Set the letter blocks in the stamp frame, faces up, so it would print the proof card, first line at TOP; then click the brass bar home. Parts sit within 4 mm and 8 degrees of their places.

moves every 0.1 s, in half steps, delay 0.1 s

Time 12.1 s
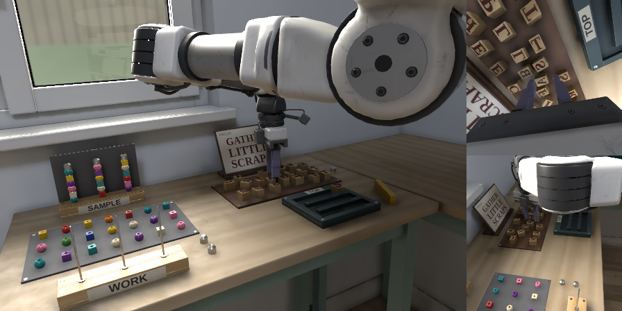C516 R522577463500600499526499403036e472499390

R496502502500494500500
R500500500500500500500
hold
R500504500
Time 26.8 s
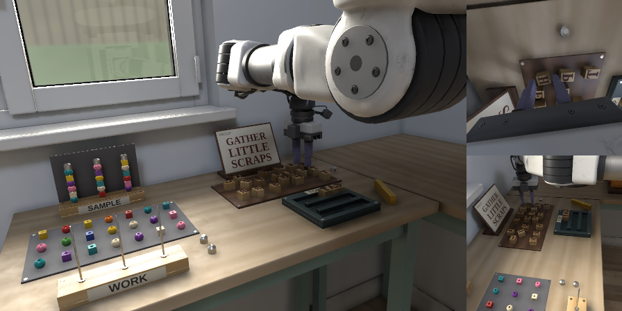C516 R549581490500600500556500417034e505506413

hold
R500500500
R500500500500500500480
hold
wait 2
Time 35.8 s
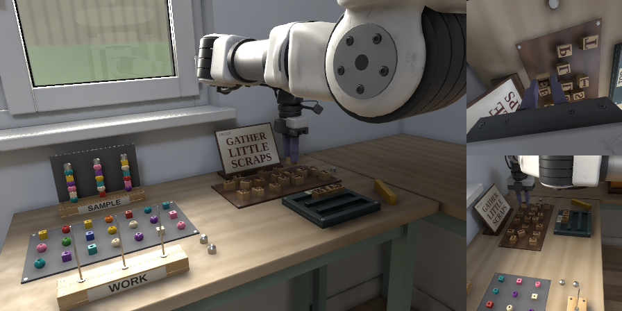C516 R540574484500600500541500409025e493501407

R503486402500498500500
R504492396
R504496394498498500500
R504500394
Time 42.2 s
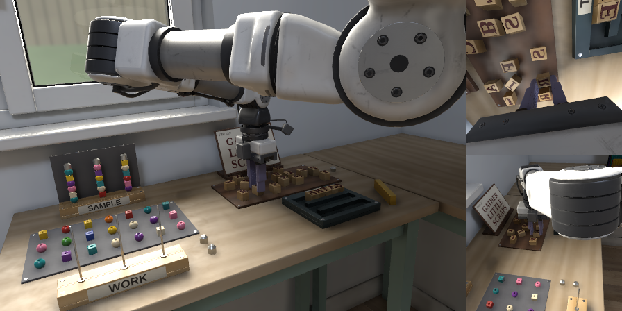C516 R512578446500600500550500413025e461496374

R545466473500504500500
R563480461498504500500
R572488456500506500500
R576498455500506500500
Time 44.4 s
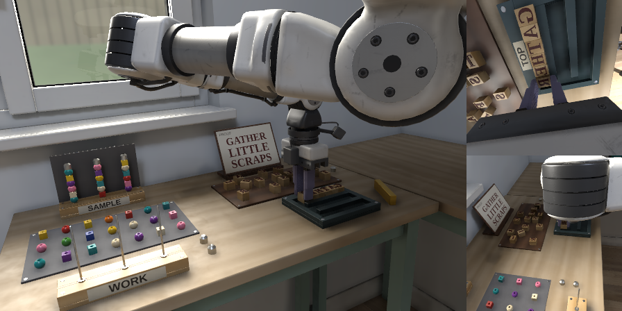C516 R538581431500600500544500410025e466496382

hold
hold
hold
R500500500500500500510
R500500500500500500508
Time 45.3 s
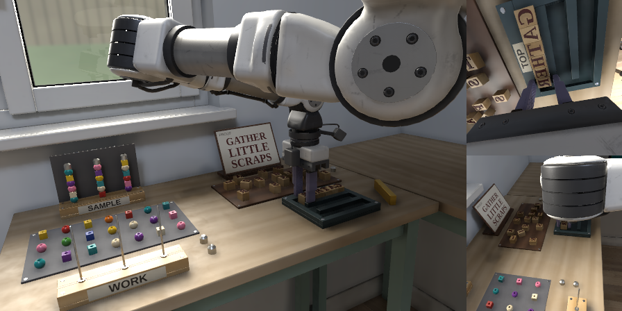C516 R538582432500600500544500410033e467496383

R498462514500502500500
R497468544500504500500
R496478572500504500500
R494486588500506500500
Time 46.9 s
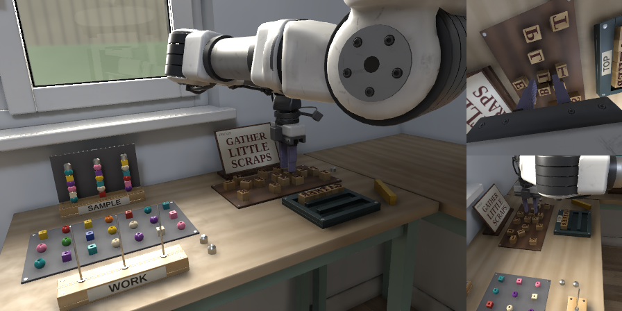C516 R535578473500600500536500407033e484500401

R502522500
R500524500
R498518500
R500510500
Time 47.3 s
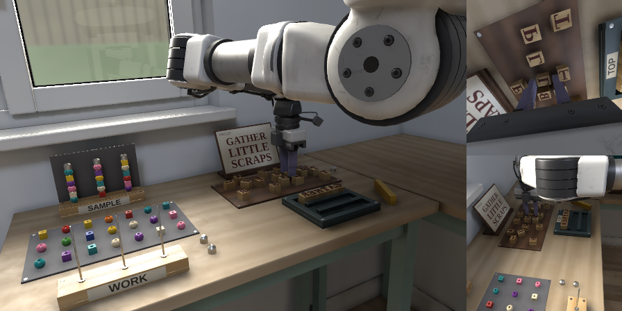C516 R535582473500600500536500407033e484503401

hold
hold
R500500500500500500481
hold
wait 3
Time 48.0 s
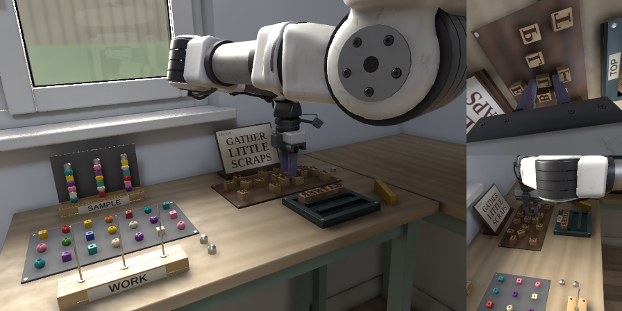C516 R535582473500600500536500407030e484503401

hold
R500496500
R500476500
R502456496
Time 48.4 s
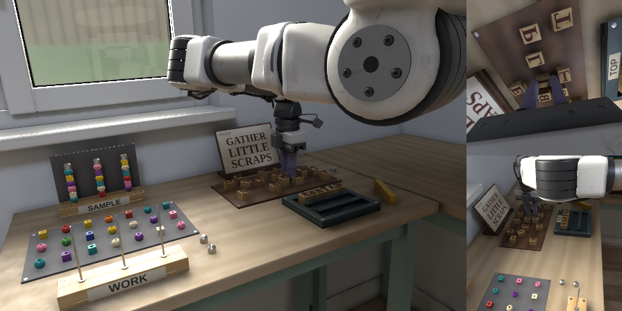C516 R535582473500600500536500407025e484502401

R519454472500498500500
R541466442500496500500
R555478422500496500500
R560486414500494500500
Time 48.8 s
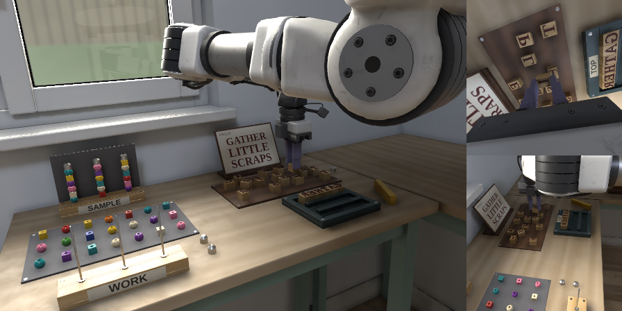C516 R541573465500600501537501407025e481496398

R565494411500494500500
R565500409498494500500
R565506409498494500500
R561508412498494500500e507504507
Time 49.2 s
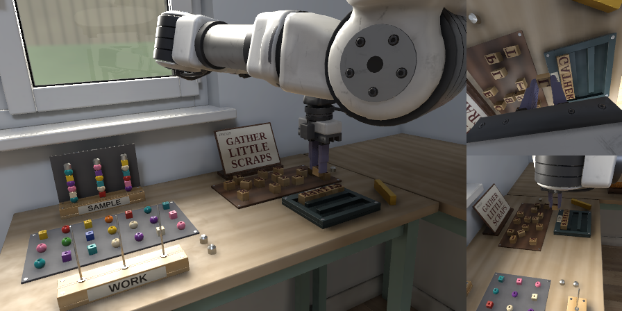C516 R554572447500600500541500409025e481493398

R551510429500496498500
R536514450500498498500
R519522474
R507524491
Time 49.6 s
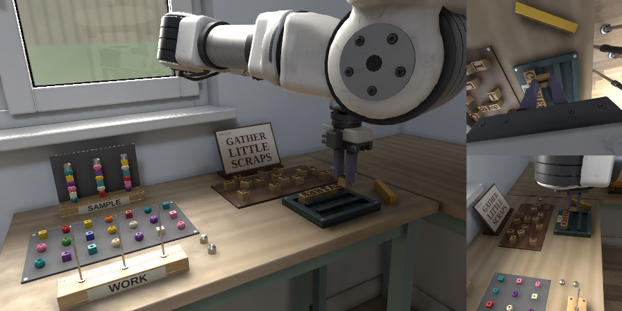C516 R564575433500600500544500410025e482495399

R502516498
R500506500
hold
hold
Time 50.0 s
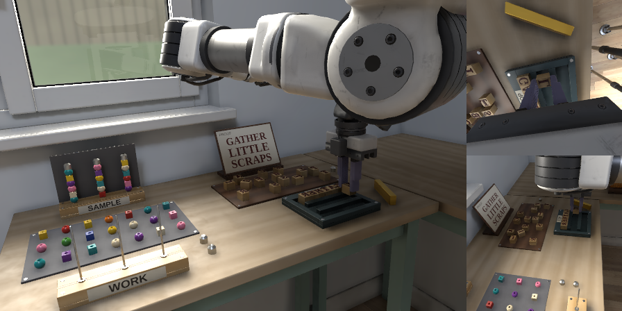C516 R564578433500600500544500410025e483496399

hold
hold
R498500502
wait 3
R500502500
R502506500
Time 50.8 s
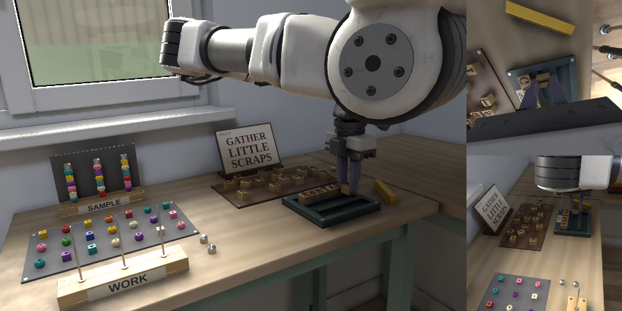C516 R564578433500600500544500410025e483496399

R504510500
R504512500
R504512502
R504512502
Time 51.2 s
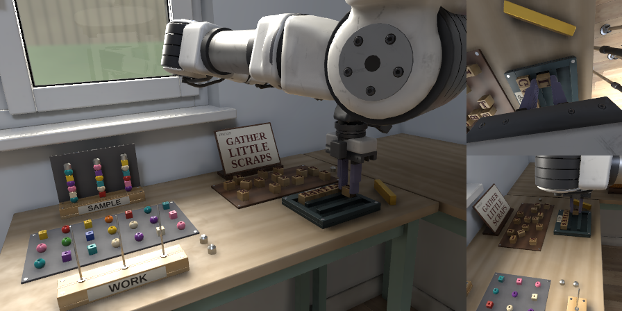C516 R564580433500600500544500410025e483498400

R504512502
hold
R502504500
R502502500
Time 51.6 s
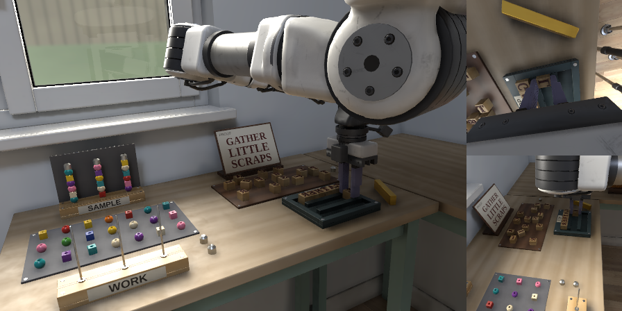C516 R565582433500600500544500410025e484499401

hold
hold
R500500500500500500510
R500500500500500500506
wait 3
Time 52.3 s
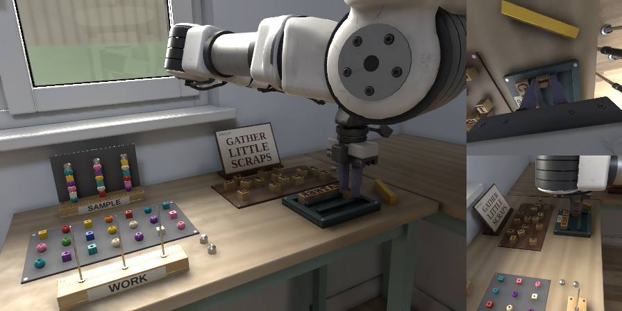C516 R565582433500600500544500410030e484498401

hold
R500492500
R500474500
R493464507500506500500
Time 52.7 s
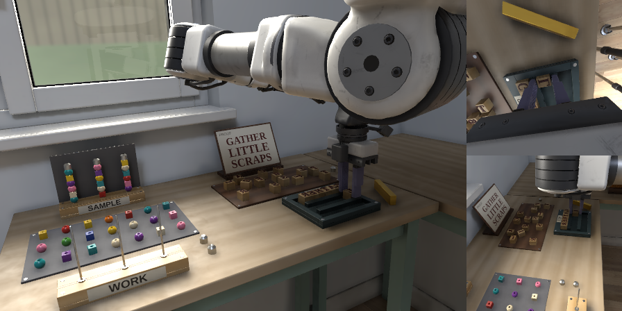C516 R565580433500600500544500410031e484497401

R475470523500520500500
R457480537500536500500
R448486546500554500500
R446490550500564500500
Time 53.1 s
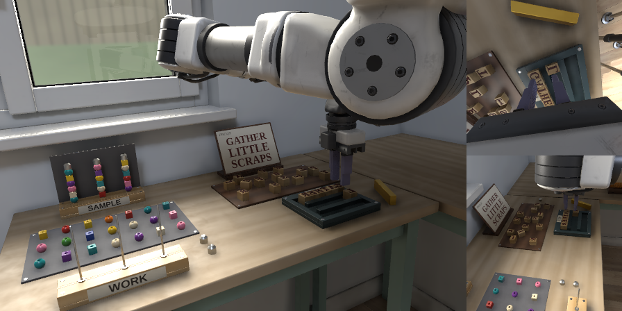C516 R558575440500600500521500402031e480495397

R446492552500568500500
R444496552500570500500
R444498552500570500500
R444502550500568500500
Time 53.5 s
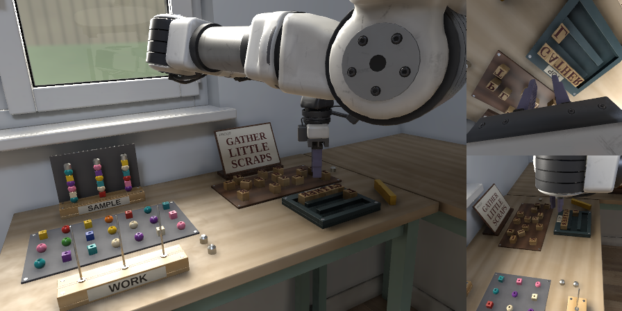C516 R546574451501600500472500404031e477495395

R444506550500568500500
R444510550500570500500
R448514548500570500500
R455516541500564500500
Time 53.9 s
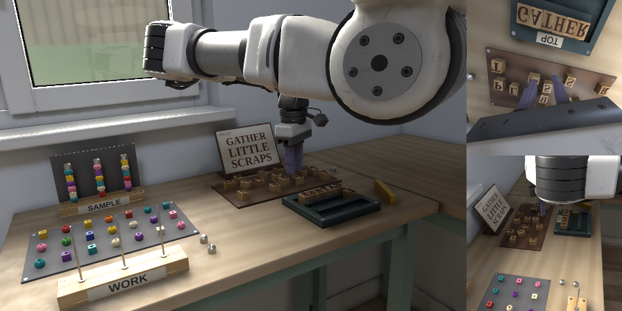C516 R535575461501600500429500429031e476498394

R466514530502552502500
R480510520502534502500
R493504509500516500500
hold
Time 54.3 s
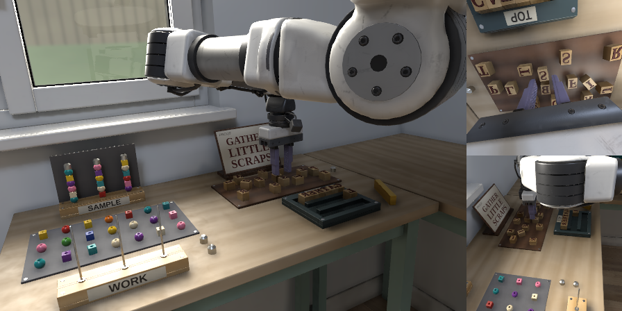C516 R530578466500600500413500450031e477500395

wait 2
R500500500
R500506500
R500516500500502500500
R500524500
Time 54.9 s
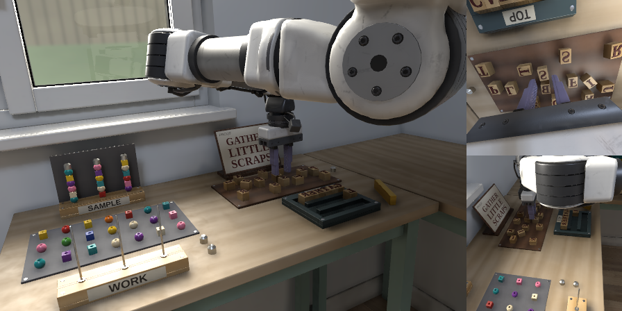C516 R530578466500600500413500450031e477501395

R500522500500502500500
R500516500
hold
hold
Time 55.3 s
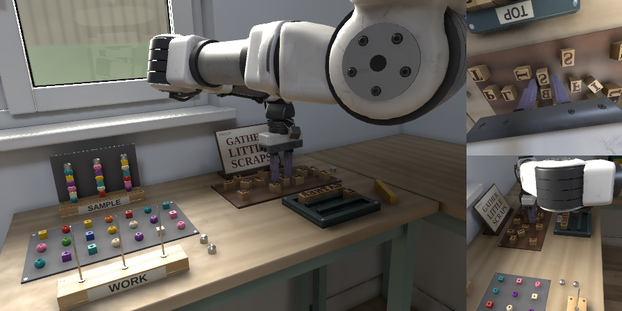C516 R530582466500600500413500452031e477503395

R498500500500500500478
hold
hold
hold
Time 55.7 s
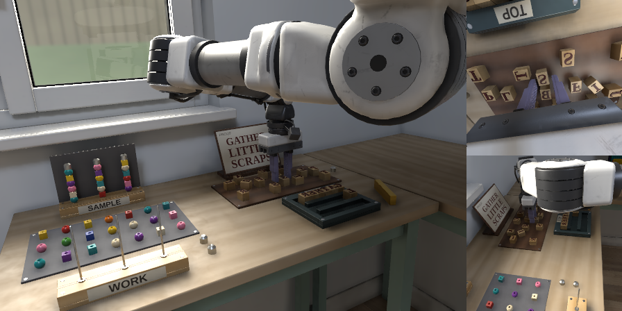C516 R529582466500600500413500452021e477503395

hold
hold
R500498500
R500478500
R502456498
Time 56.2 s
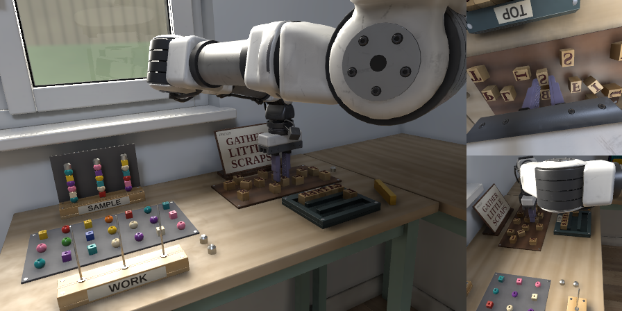C516 R530581466500600500413500452019e477502395

R520454480
R543468457
R558480438500502500500
R564486431500504500500
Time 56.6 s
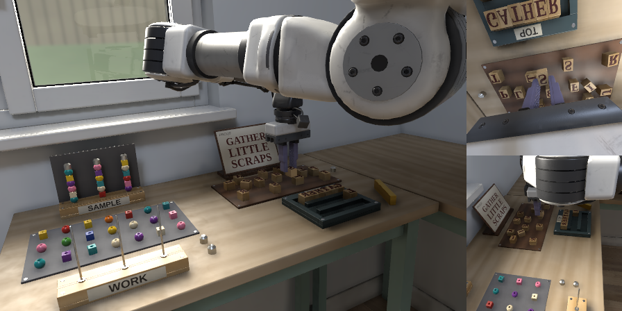C516 R537573458500600500412500452019e476497393

R569492430500504500500
R571496428
R571498428500502500500
R571500428500504500500
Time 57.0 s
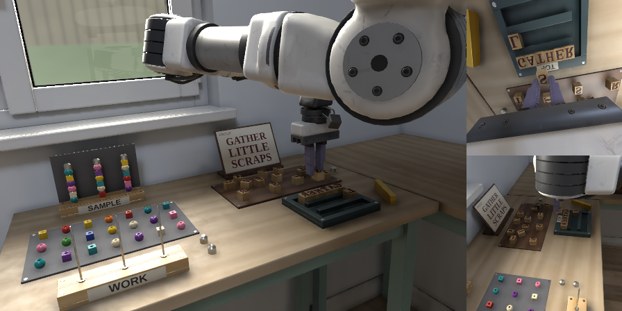C516 R552572443500600500411500454019e477495395

R571504428e518508518
R567510429e522510521
R555512442498502498500
R541512459
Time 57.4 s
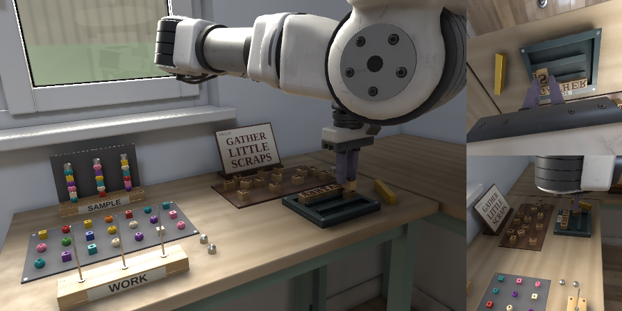C516 R565574429500600500410500456019e482496399

R523518477
R507524491
R500518498
hold
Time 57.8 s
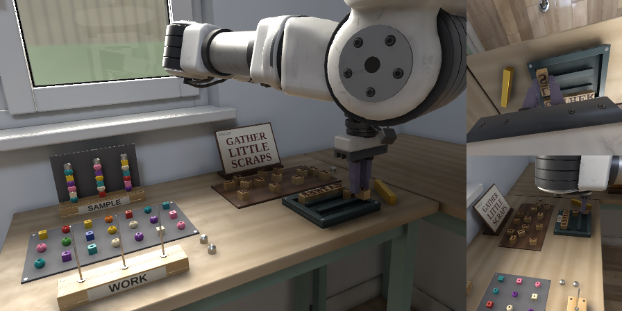C516 R568578426500600500410500456019e483498400

hold
hold
R500502502
R500506502
R502510500
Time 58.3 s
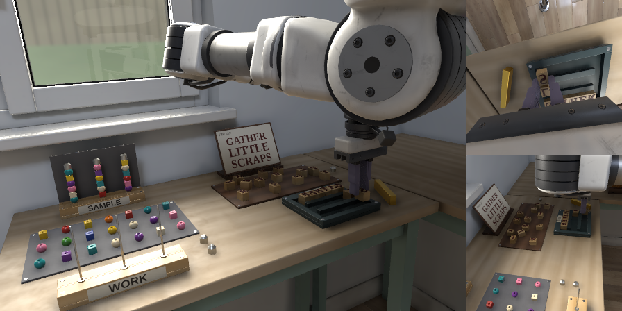C516 R568578426501600500410500456019e483498400

R502512500
R504512500
R504512500
R502510502
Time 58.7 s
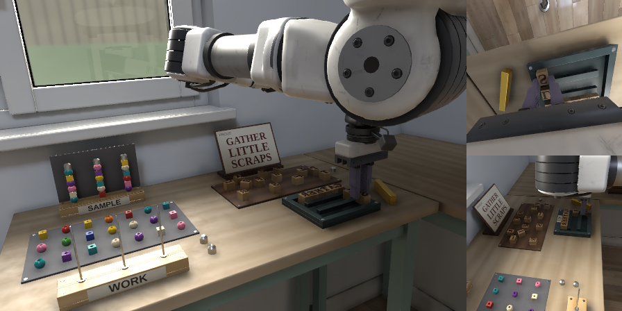C516 R569581426500600500410500456019e484499401

R502508502
R502506502
hold
hold
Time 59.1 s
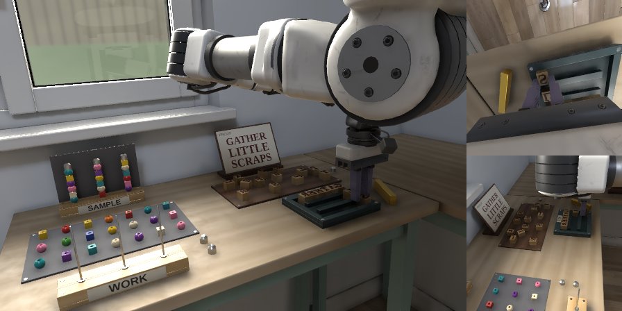C516 R569582427501600500410500456019e485500401

R502500500500500500510
R502500500500500500505
hold
hold
R500494500
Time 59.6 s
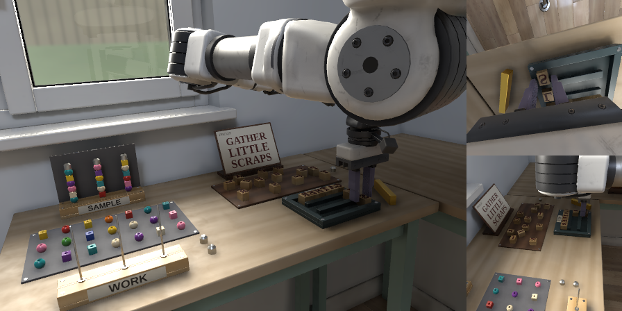C516 R569582427500600500410500456024e485500402

R498476500
R489464505500494500500
R468470518500478500500
R446482530500460500500
